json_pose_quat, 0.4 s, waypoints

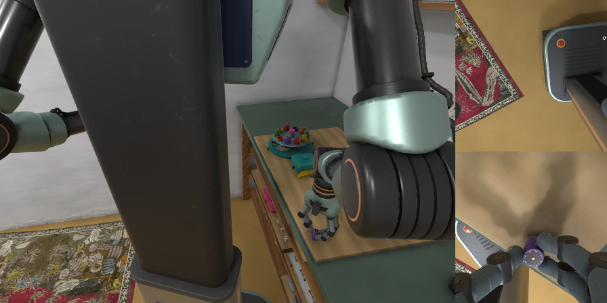R 126 -269 43, 0 0 -100, -44 -90 0, 11, tips 0 -15 146, 12 13 147, -12 13 146. L 158 282 110, 0 0 -100, -17 -99 0, 126, tips 0 75 145, 12 -74 147, -12 -74 147. Base. Camera -372 -173 608, 81 24 -54, 26 -97 -4
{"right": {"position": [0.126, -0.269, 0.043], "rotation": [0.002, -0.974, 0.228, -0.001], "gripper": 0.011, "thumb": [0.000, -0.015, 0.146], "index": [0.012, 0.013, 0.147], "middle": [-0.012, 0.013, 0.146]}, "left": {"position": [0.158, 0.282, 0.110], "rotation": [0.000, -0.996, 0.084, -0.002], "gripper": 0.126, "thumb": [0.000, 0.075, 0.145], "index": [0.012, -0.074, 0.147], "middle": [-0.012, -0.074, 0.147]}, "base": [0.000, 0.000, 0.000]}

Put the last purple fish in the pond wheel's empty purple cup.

{"right": {"position": [0.128, -0.269, 0.058], "rotation": [0.000, -0.974, 0.225, 0.001], "gripper": 0.000, "thumb": [0.000, -0.006, 0.142], "index": [0.012, 0.007, 0.144], "middle": [-0.012, 0.008, 0.144]}, "left": {"rotation": [0.001, -0.996, 0.084, -0.002]}}
